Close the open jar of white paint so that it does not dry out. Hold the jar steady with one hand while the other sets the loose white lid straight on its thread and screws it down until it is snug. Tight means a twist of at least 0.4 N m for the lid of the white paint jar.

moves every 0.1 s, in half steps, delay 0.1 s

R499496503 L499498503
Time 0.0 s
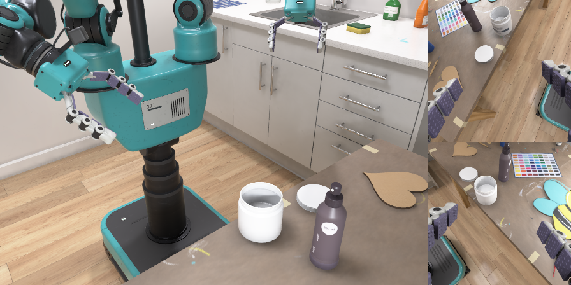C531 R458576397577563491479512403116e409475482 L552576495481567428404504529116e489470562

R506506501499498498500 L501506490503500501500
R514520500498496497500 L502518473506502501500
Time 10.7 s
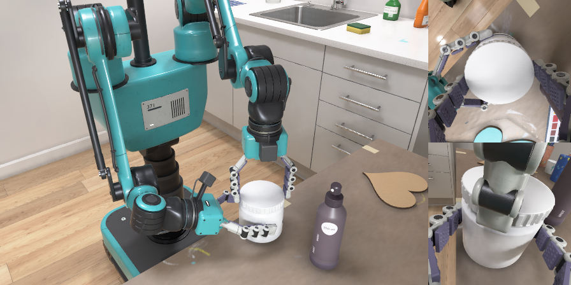C531 R522641405592527529530500405097e444544430 L521628404500600500600500499097e499512491

L500500504500656500500
L500498504500656500500
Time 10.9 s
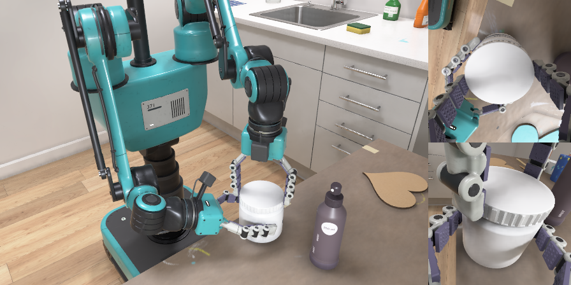C531 R522641405592527529530500405097e444544430 L521628404500600500591500459097e499512491

L500498504500654500500
L499498503500634500500
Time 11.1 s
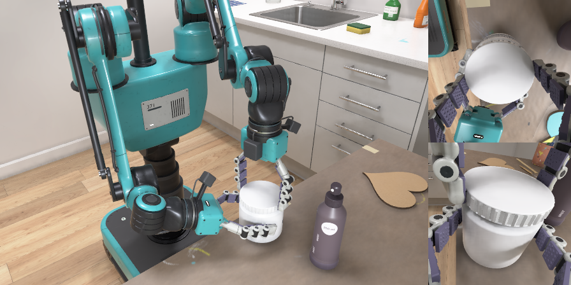C531 R522641405592527529530500405097e444544430 L521628404500600500567500426097e499512491

L499498503500610500500
L499498503500584500500
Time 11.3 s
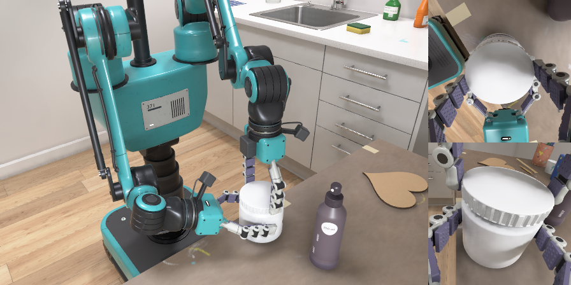C531 R522641405592527529530500405097e444544430 L521628405500600500533500406097e499512491

L499498503500568500500
L501498502500554500500
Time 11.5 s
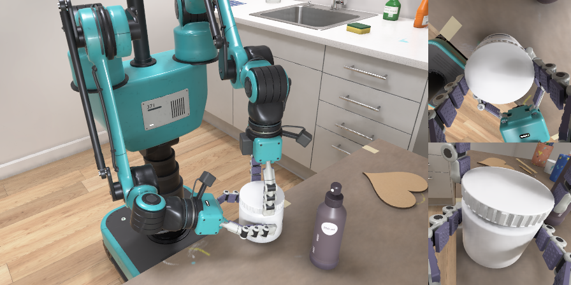C531 R522641405592527528529500404097e444544430 L521628405500600500509500400097e499512491

L501498502500542500500
L501498502500528500500
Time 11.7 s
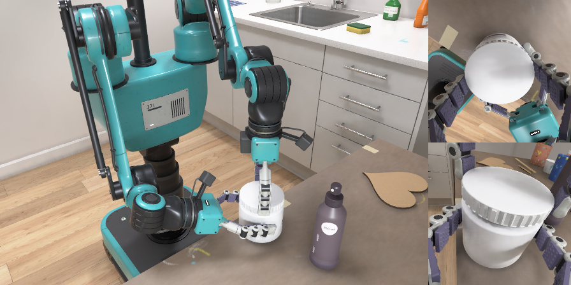C531 R522641405592527527528500404097e444544430 L521628405500600500495500400097e499512491

hold
hold
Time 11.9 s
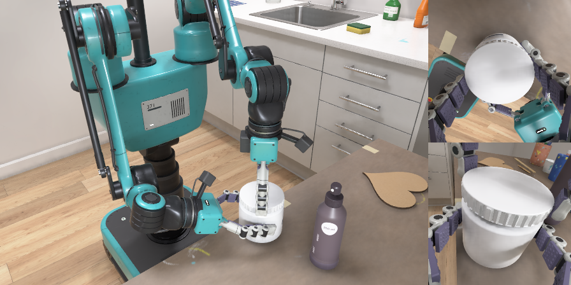C531 R522641405593527526527500404097e444544430 L521628404500600500487500401097e499512491

hold
hold
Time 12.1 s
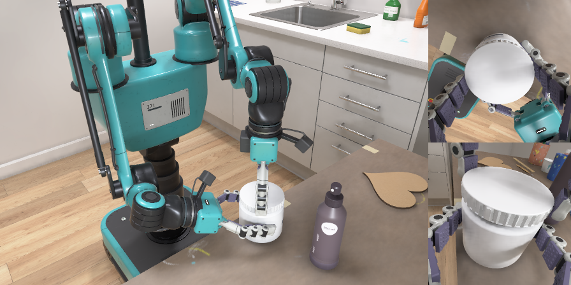C531 R522641405593527526526500404097e444544430 L521628404500600500487500401097e499512491

R499498503498492501519 L500498504500510500519
hold
hold
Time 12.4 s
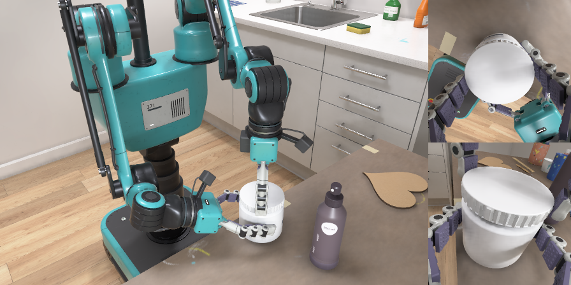C531 R522641405593528525526500404098e444544431 L521628404500600500486500401097e499512491

hold
R501496502
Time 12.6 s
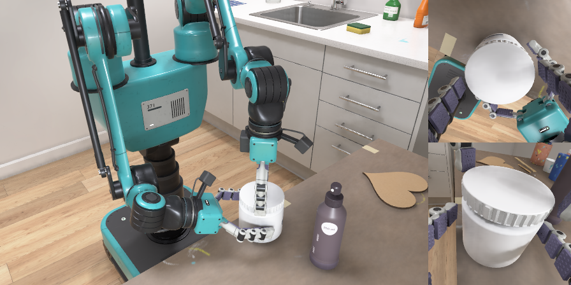C531 R522642405592528527529500404116e444544430 L521628405500600500483500401115e499512491

hold
L501492502
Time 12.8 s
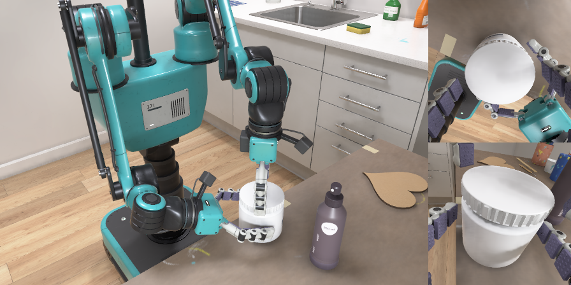C531 R522642405592528528529500404116e444544430 L521628405500600500483500402116e499512491

R493494500 L499478503497500499500
R481490495 L501462506492500498500
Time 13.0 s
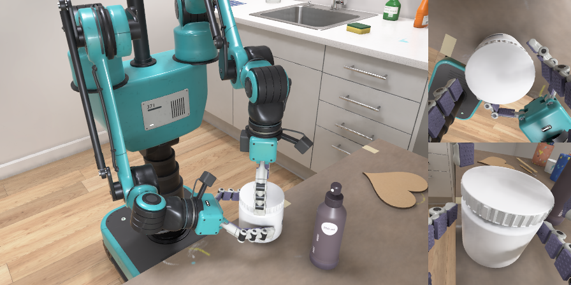C531 R522642405592528529530500405116e444544430 L521628405500600500482500402116e499512491

R464484492 L502446511481498495500
R453480489 L506436517469496491500
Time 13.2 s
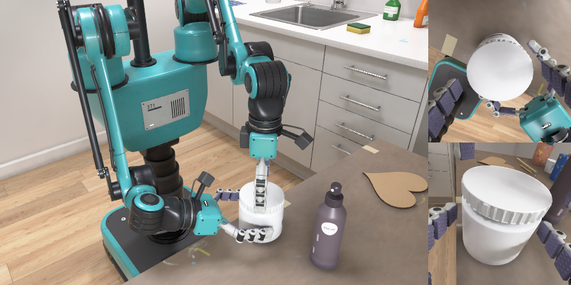C531 R520641404592528528530500405116e444544430 L522625405500600498482498402116e499511492

R447476486 L508434528459494488500
R444474485 L510434536454494486500
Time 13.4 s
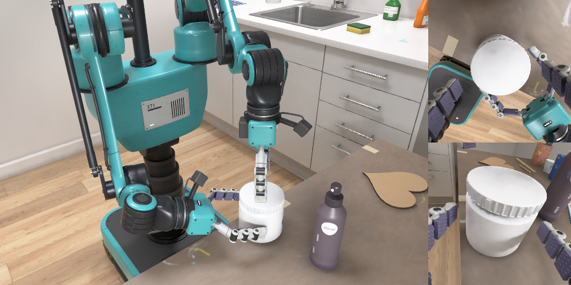C531 R517640403592528528530500405116e441543430 L522621406503599490483490402116e498505496

R444470485 L512438546454494486500
R446470484 L515442554453494485500
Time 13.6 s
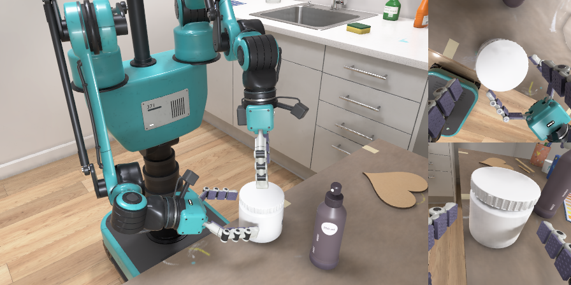C531 R512638402592528528530500404116e439541429 L523616408507597477484479404116e497497503

R446468484 L519446566453494485500
R448466485 L521452572453494485500
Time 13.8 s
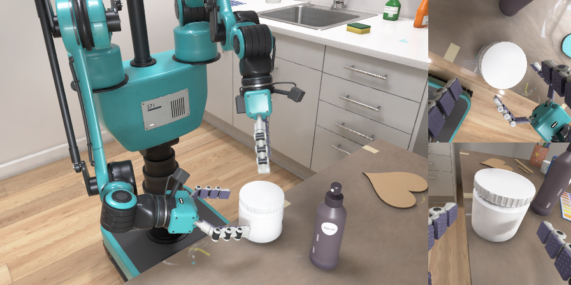C531 R508636400592528528530500404116e436539428 L524612412511593465485467407116e496491509

R452466487 L520458574457494487500
R458468489 L519466573462494488500
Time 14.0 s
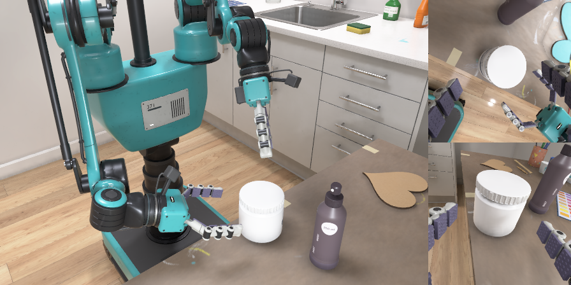C531 R504633399592528528530500404116e433537428 L526608418515587454485456411116e495486516

R467474492 L517474562470496490500
R477478493 L513480551479496492500
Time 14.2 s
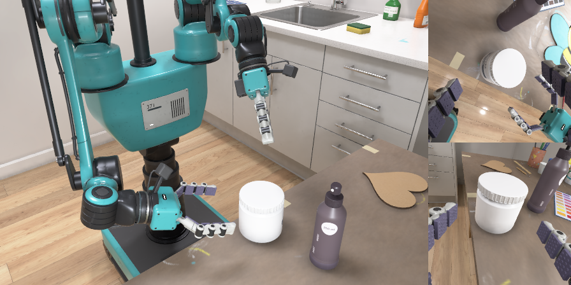C531 R500631398592528528530500404116e430535428 L527606423518582445485448416116e494483521

R486486497 L508486532487498494500
L504492518
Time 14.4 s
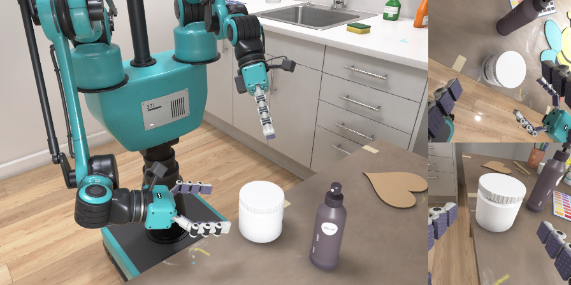C531 R498630397592528529530500405116e429533428 L528604427521578441484443419116e494481524

hold
hold
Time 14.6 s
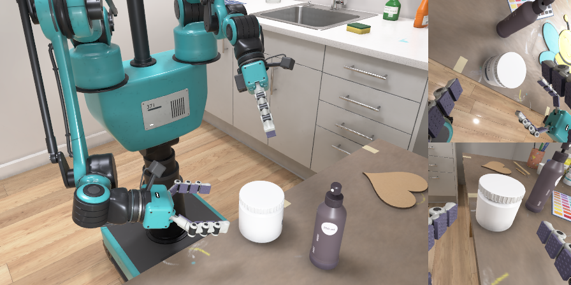C531 R498629397592528529530500405116e428533428 L528604428522577439484442420116e494481525

R499496503
hold
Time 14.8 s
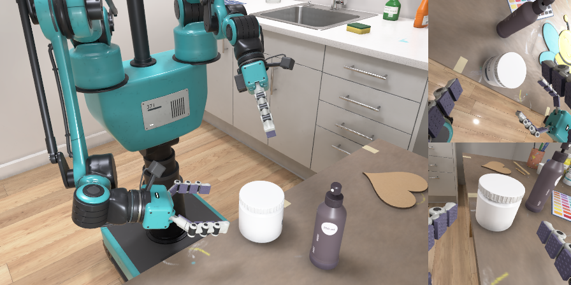C531 R498629397592528529530500405116e428533428 L528604428522577439484442420116e494481525

hold
hold
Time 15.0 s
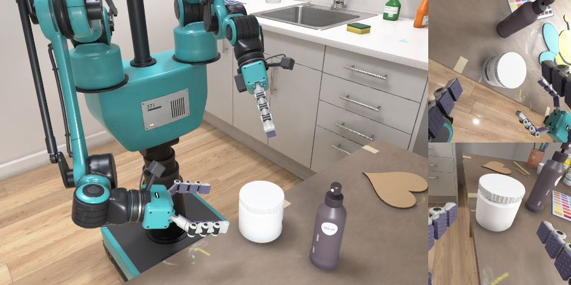C531 R498629397592528529530500405116e428533428 L528604428522577440484442420116e494481525

hold
hold
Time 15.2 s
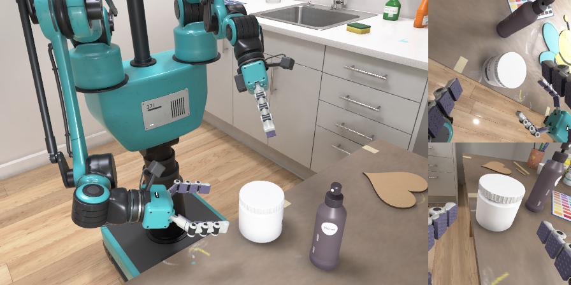C531 R498629397592528529530500405116e428533428 L528604428522577440484442420116e494481525

hold
hold
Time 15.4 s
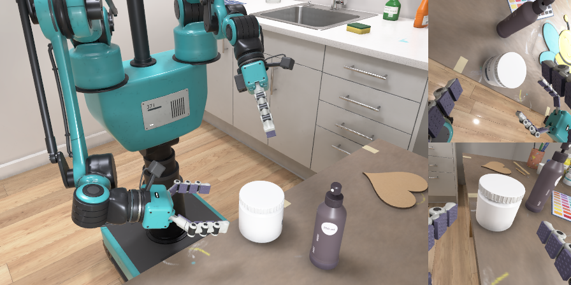C531 R498629397592528529530500405116e428533428 L528604428522577440484442420116e494481525

done
